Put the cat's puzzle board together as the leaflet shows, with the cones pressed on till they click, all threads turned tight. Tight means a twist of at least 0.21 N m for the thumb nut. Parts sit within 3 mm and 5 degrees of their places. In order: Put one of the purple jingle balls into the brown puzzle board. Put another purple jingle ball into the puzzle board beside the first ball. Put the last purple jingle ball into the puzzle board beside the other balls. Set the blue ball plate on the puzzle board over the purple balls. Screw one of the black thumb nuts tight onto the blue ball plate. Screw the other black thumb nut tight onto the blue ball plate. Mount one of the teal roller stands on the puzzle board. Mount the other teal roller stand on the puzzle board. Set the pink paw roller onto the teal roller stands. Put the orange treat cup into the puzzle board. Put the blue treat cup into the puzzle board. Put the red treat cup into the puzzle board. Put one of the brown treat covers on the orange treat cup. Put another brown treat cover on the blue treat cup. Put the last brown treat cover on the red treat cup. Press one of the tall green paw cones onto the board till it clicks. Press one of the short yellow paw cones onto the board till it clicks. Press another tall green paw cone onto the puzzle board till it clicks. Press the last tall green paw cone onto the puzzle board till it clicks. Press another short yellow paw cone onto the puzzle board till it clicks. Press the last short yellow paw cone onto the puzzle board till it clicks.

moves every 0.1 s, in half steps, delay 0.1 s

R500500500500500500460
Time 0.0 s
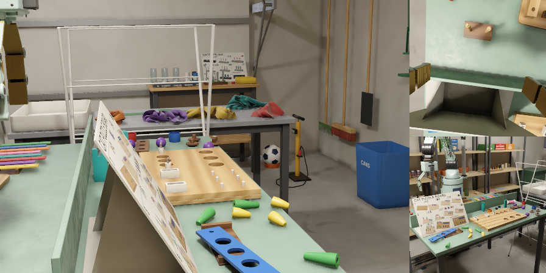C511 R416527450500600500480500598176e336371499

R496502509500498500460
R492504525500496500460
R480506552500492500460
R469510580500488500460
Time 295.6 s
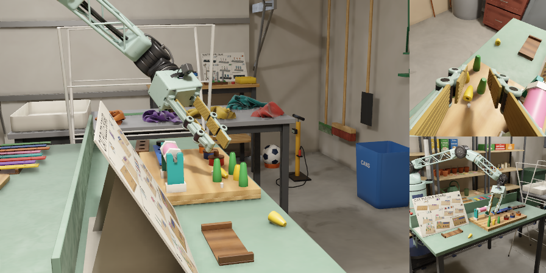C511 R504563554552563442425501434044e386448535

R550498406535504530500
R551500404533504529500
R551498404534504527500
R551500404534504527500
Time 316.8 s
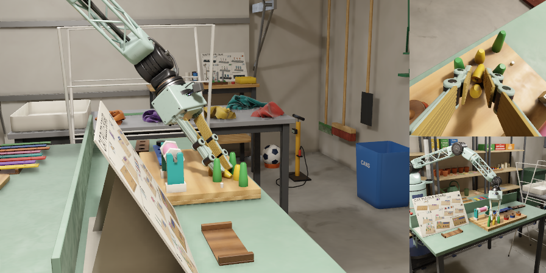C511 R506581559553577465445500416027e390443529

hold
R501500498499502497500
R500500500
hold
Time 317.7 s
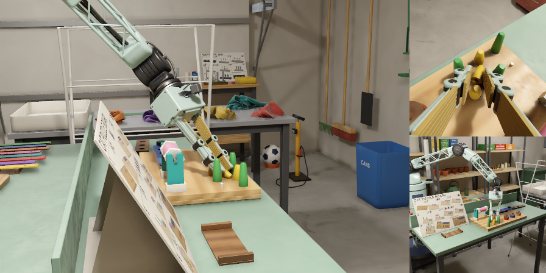C511 R507582559555575463444500417024e389445530

hold
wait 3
R500490500
R500480500
R500470500
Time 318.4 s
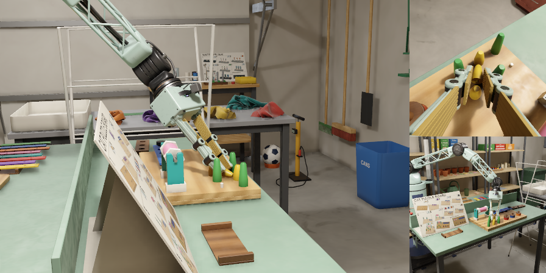C511 R507580559555575463444500417022e389445530

R500466500
R500454500
R500446500
R500452500
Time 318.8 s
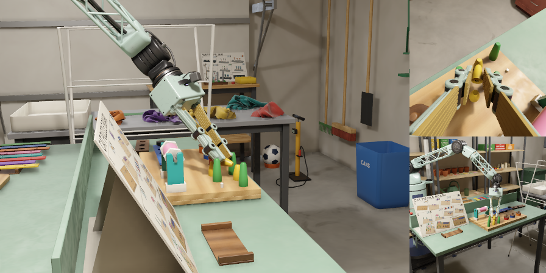C511 R507572559555575463445500417022e388439529

R501470498
R503486499
hold
hold
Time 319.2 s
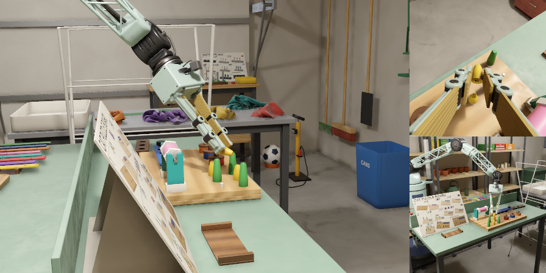C511 R507566559555575463444500417022e386435528

R499500502
hold
hold
R496490494
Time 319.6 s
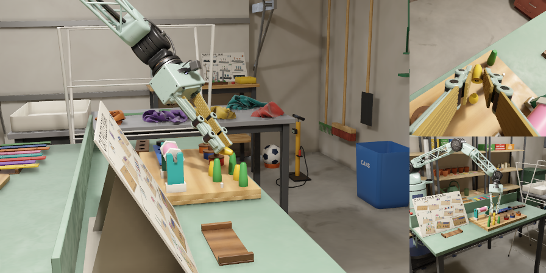C511 R507566559555575463444500417022e386435528

R485480485502504501500
R459476463503514503500
R439484440502524505500
R442490415502532505500
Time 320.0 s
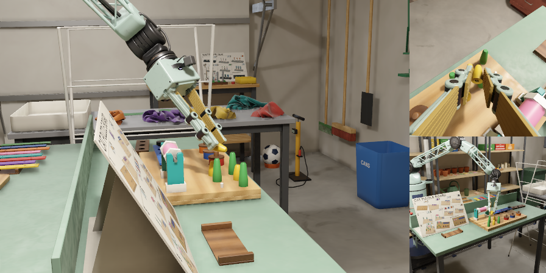C511 R501562554553575461440501420022e384429526

R461492397500538506500
R489498387499540508500
R510502387500538506500
R528514391498538504500
